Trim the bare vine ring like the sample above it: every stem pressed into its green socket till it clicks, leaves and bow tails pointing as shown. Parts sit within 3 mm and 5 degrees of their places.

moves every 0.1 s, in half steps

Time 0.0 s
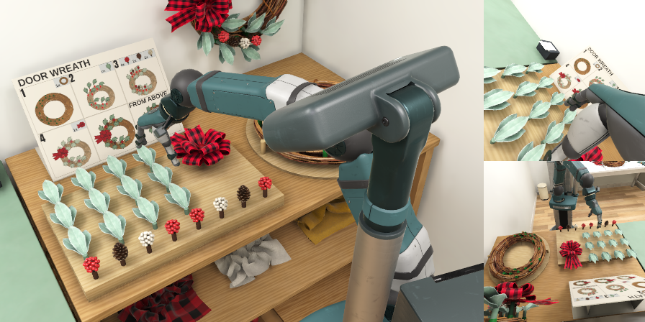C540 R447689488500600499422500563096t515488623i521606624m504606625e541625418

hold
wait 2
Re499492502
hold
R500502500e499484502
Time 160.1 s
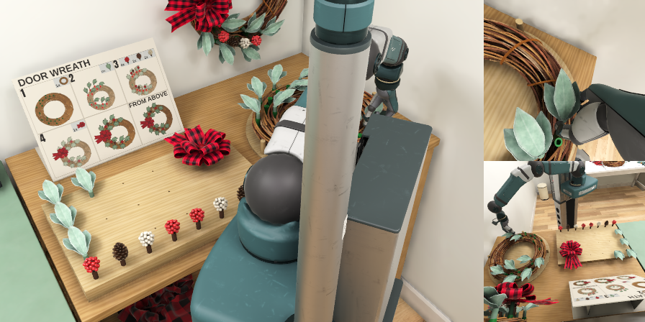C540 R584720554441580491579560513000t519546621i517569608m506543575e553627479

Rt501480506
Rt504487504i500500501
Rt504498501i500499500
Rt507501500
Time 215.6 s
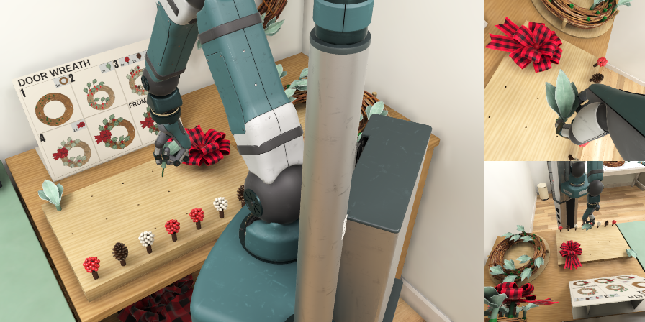C540 R447697488441580488578560516000t519550619i517571608m506543574e490570440

R614502543500554500500
R612502547500554500500
R612502544498554499500
R613502545498554499500
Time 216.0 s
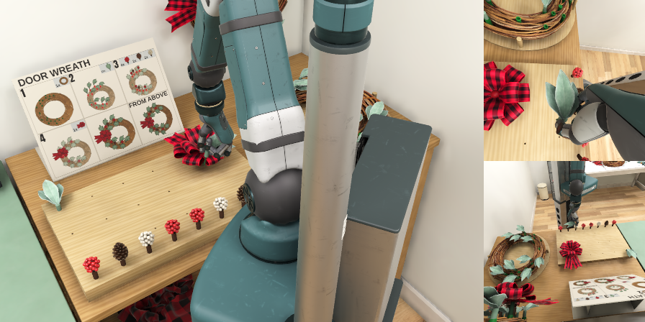C540 R475697500442580515577560480000t519550619i517571608m506543574e500569442

R610502545500554500500
R610502545500554500500
R610502545500554500500
R611500548500554500500
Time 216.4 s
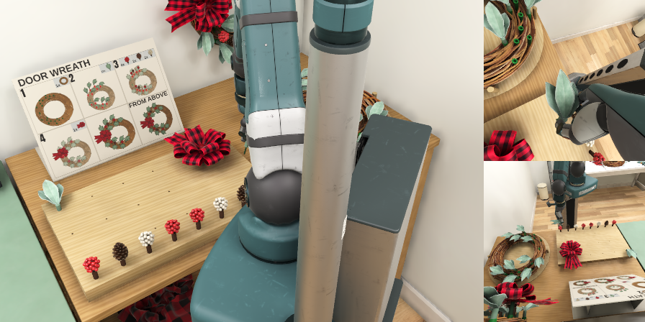C540 R500697510453580536563560451000t519550619i517571608m506543574e509570446

R609500547500554500500
R609502547500554500500
R611502548501554498500
R608502549501554498500
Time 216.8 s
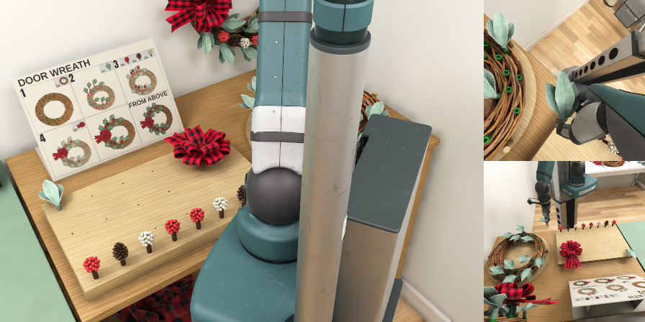C540 R524697521471580552539560430000t519550619i517571608m506543574e518573452

R606502547500554500500
R599504544500550500500
R585512539501542498500
R565536530503532500500
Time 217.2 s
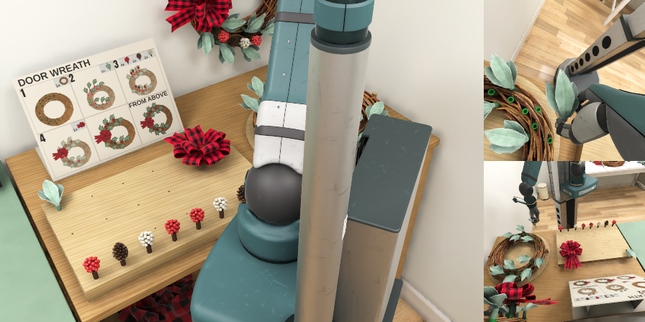C540 R547698530491581559511559420000t519550619i517571608m506543574e527579459

R545558520503524500500
R522558511
R508546503500504500500
R501524498
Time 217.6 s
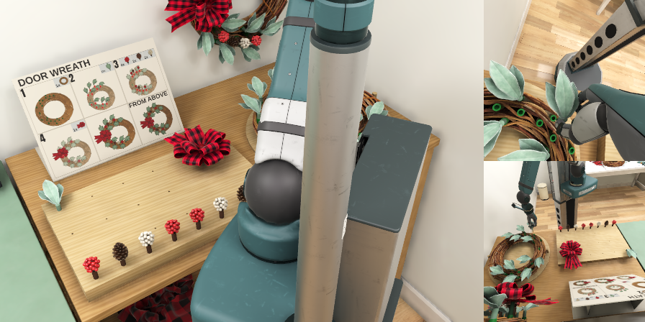C540 R553710533498580560502560420000t519550619i517571608m506543574e532587466

hold
R498500499
hold
R497502500500498500500
